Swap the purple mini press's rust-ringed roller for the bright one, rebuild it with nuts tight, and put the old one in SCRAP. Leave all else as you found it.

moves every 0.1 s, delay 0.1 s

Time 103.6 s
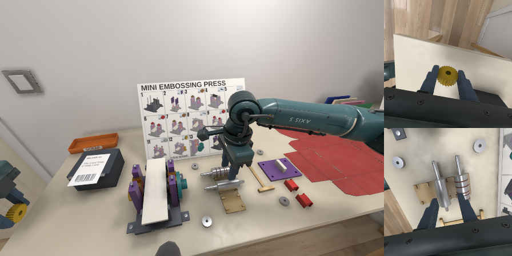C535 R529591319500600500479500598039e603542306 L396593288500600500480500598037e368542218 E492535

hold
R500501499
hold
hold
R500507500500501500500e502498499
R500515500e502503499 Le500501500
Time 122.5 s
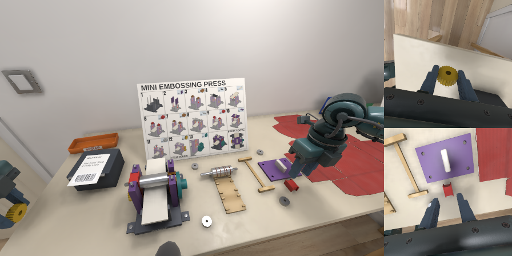C535 R582592319500600500598500521036e633543263 L397593288500600500480500598037e368542218 E492535

hold
hold
R499507500500501500500
R499515499
R499520499
R500521499
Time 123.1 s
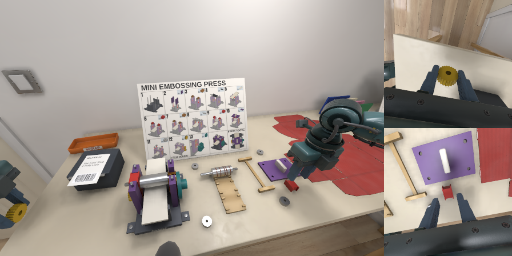C535 R582596318500600500598500520036e633543263 L397593288500600500480500598037e368542218 E492535

R500518500
R500515500
R500508500
hold
R500500500
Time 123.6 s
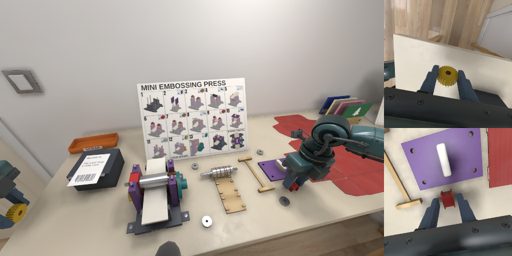C535 R582604318500600500598500520036e633544263 L396593288500600500480500598037e368542218 E492535

hold
R500500500500500500464
hold
hold
hold
hold
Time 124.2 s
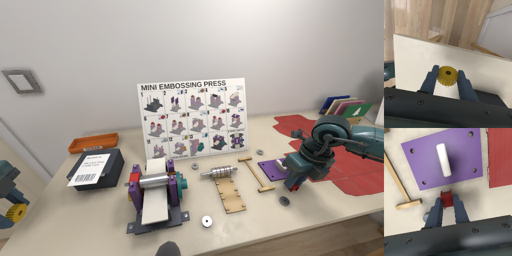C535 R582604318500600500598500520021e633544263 L396593288500600500480500598037e368542218 E492535

hold
R500498500
R499488500
R497475500500500499500
R489461500501500498500
R479453499
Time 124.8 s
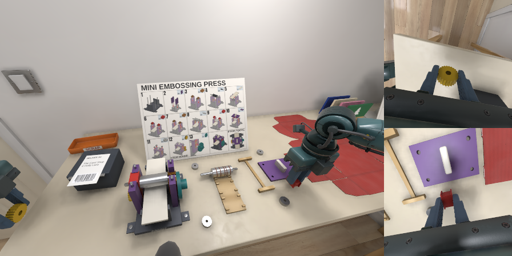C535 R581596318501600501598499519021e633543264 L396593288500600500480500598037e368542218 E492535

R466456498501500498500e489486529
R455462497502500498500e483480539
R448469496502500498500
R446475496501500499500
R444480496501500499500
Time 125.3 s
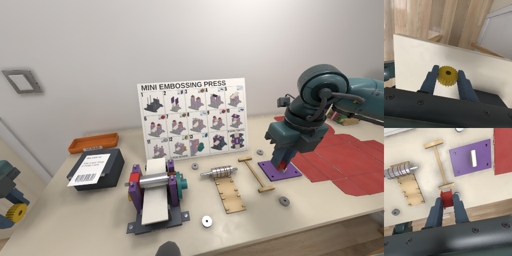C535 R556573316505600505598494519021e622533286 L396593288500600500480500598037e368542218 E492535

R441484495502500499500
R441487495502500498500e453477541
R441489495502499498500e447476536
R441492495502499499500e443480531
R441494496502500499500e441483525
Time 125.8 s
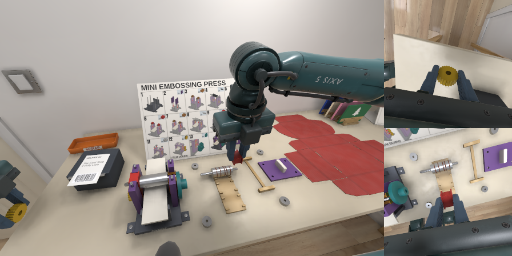C535 R523566313509599509597489520021e593521308 L397593288500600500480500598037e368542218 E492535

R440496496502500499500
R440499495502499499500
R442502495502499499500
R448505496502500499500
R465511498501500499500
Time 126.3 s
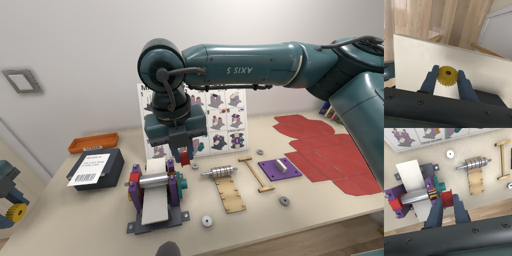C535 R492566310513598512597485519021e559515314 L397593288500600500480500598037e368542218 E492535

R484515499
R496511500
hold
hold
hold
R500504500
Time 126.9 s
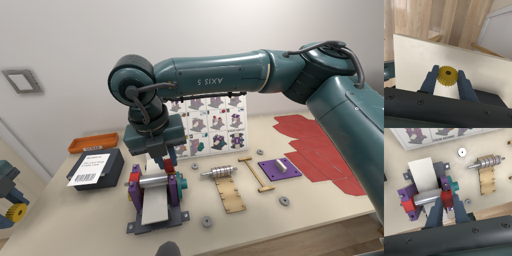C535 R487570310513598513597485519021e555517315 L397593288500600500480500598037e368542218 E492535

R500507500500499500500
R500507500
R500504501
R501502501
R503501500
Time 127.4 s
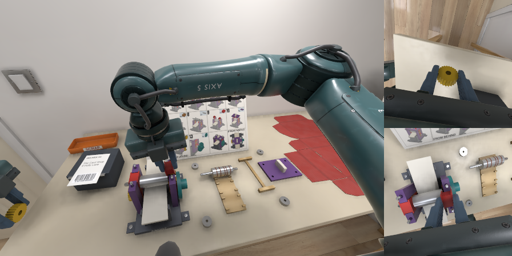C535 R487573310513598513597485520021e555518315 L396593288500600500480500598037e368542218 E492535

R503501498
R503501497
R503501498499500501500
R502502499496500504500
R502504501492501508500
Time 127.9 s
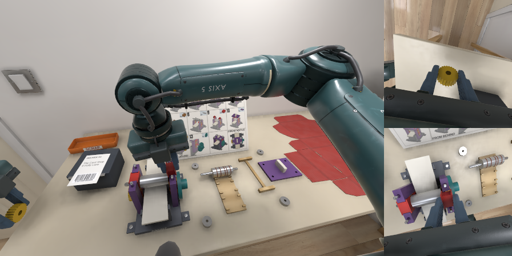C535 R489574309511599512597487520021e558520316 L397593288500600500480500598037e368542218 E492535

R502504502490501510500
R502502501493500507500
hold
R501500500
hold
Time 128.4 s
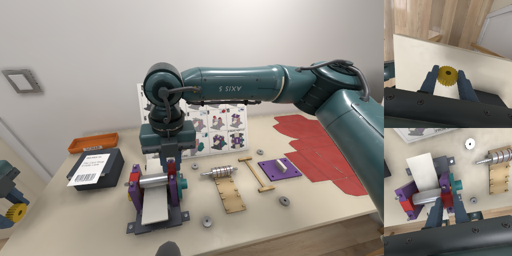C535 R489575310499600500598501520021e564524317 L397593288500600500480500598037e368542218 E492535

hold
R501504500
R501509500
R501510500
R501508501
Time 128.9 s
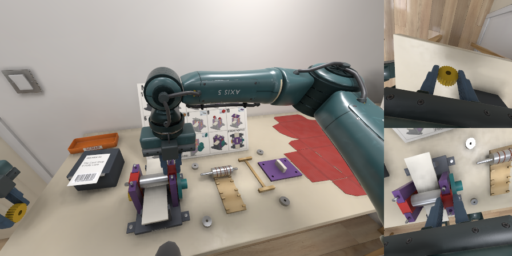C535 R489577310499600500598501520021e564526317 L397593288500600500480500598037e368542218 E492535

R501505501
R501503500
hold
hold
R501501500500500499515
hold
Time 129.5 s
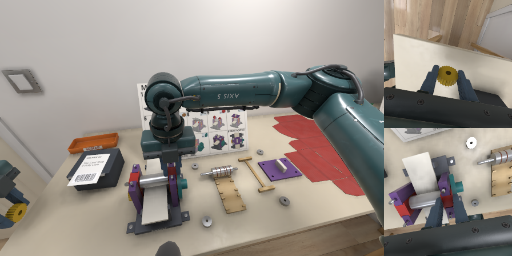C535 R489579310499600501598501520021e564526318 L397593288500600500480500598037e368542218 E492535

hold
hold
R499498500
R499489500
R503480501
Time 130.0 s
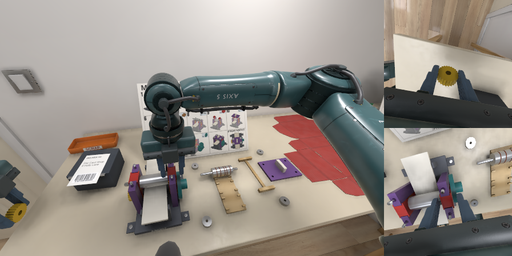C535 R489578310500600500598500520036e564525317 L396593288500600500480500598037e368542218 E492535

R518480505
R535485510
R547492513
R553497515
R555500515
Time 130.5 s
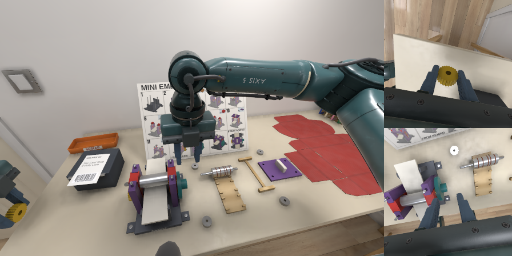C535 R505570314500600501598500520036e583525313 L396593288500600500480500598037e368542218 E492535

R556501515e551507478
R557503516e548509475
R556504516e544510473
R556506515
R555507515
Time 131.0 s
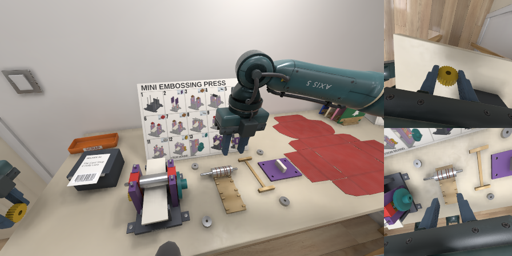C535 R533571323499600500598501520036e605529303 L396593288500600500480500598037e368542218 E492535

R555509515
R554511515
R554515515500500499500
R553519515
R548525513
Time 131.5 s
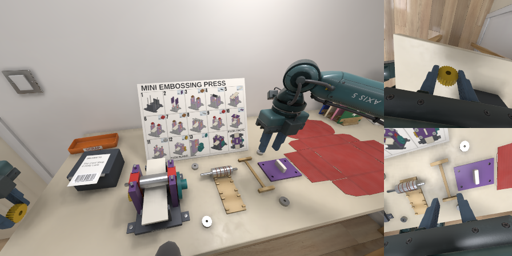C535 R566578332499600500598501520036e624538283 L396593288500600500480500598037e368542218 E492535

R541529511501500499500
R526528507
R512523503
R504512501
R500503501
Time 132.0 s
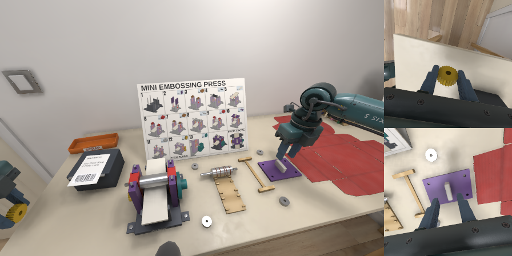C535 R581592336500600500598500520036e628542277 L396593288500600500480500598037e368542218 E492535

R499500500
hold
hold
hold
R500507500
R500515499499500500500
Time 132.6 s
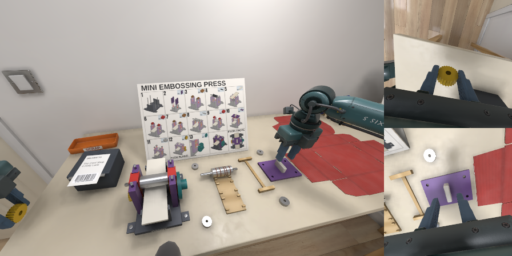C535 R581592337500600500598500520036e628542277 L396593288500600500480500598037e368542218 E492535

R500520499
R500521500
R500518500
R500514500
R500508500
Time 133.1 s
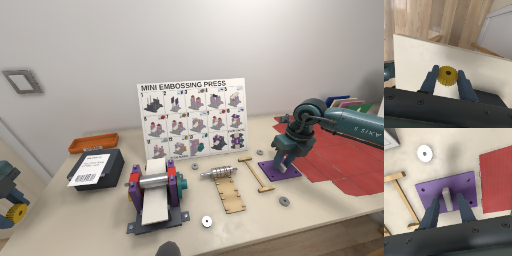C535 R581603336500600499598500520036e628544277 L396593288500600500480500598037e368542218 E492535

hold
hold
hold
R500500499500499500464
hold
R500500500500500500500
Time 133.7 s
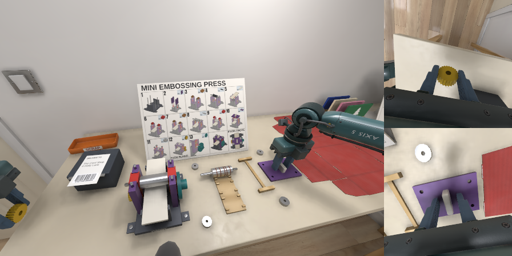C535 R581604336500600500598500521030e628545277 L397593288500600500480500598037e368542218 E492535

hold
hold
hold
R499494500
R498483500e500493500 Le500501500
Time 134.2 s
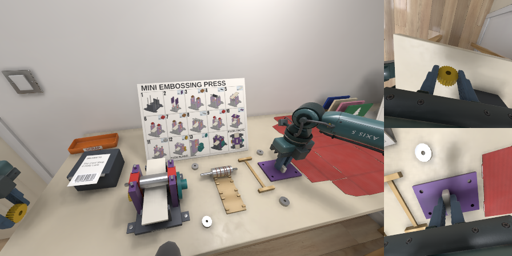C535 R581604336500600499598500521011e628544277 L396593288500600500480500598037e368542218 E492535

R493469499
R486456497
R475454494
R463459491
R455466488
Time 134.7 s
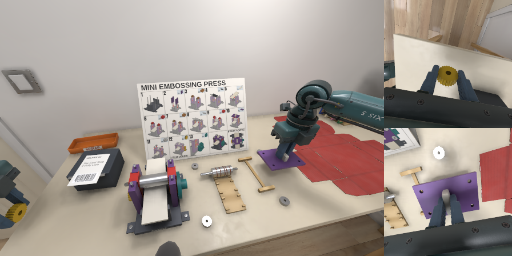C535 R572584334500600500598500521011e624538283 L396593288500600500480500598037e368542218 E492535

R451472487e480484527
R447476487e476482529
R446481486
R445484486500501501500
R444486486
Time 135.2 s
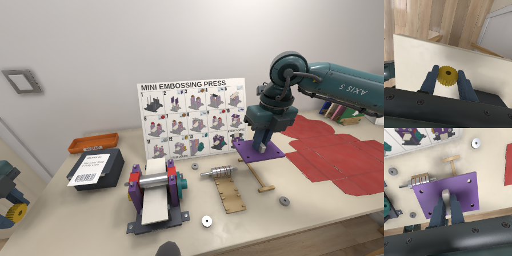C535 R545570326501600500598499521011e610530299 L397593288500600500480500598037e368542218 E492535

R443489486499500501500
R443491486e457483525
R443493485
R444494485
R442495486
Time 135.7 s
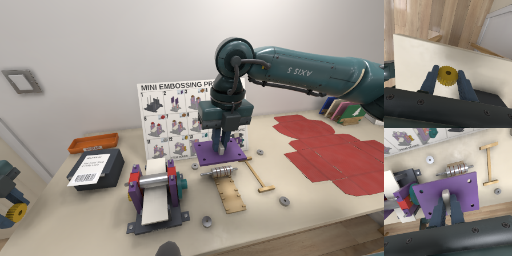C535 R513565318501600499598500520011e584522312 L396593288500600500480500598037e368542218 E492535

R443498486
R444500485
R445502486
R455505489
R471509493
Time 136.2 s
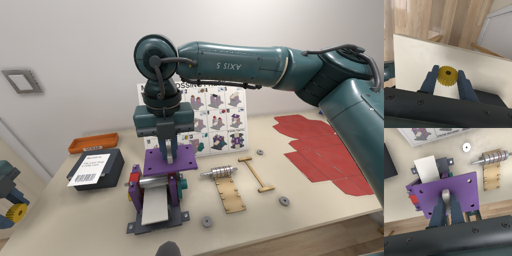C535 R483565309501600499598499520011e555519315 L397593288500600500480500598037e368542218 E492535

R486508497
R495504499
hold
hold
hold
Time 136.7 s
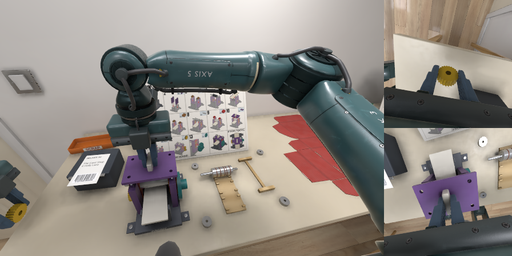C535 R477568308500600500598500520011e551519316 L397593288500600500480500598037e368542218 E492535

R501503499
R502506498
R501506499
R500505500
hold
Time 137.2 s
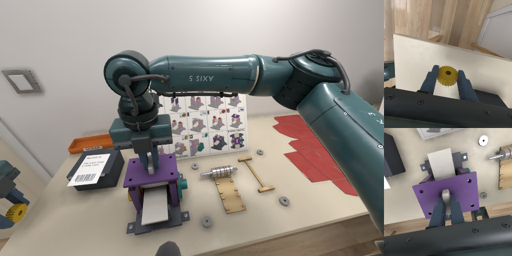C535 R477570307500600500598500520011e552521316 L397593288500600500480500598037e368542218 E492535

hold
hold
R501502500
R501504500
R501504500
R500503500
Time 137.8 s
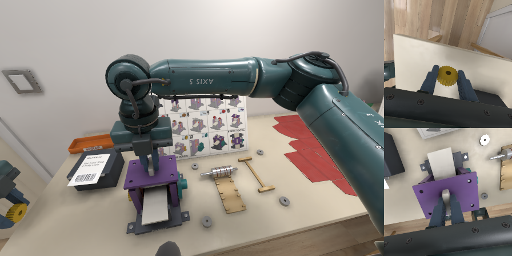C535 R477572307500600500598500520011e552521316 L397593288500600500480500598037e368542218 E492535

hold
hold
R501502500499500501500
R502502501
R501502501
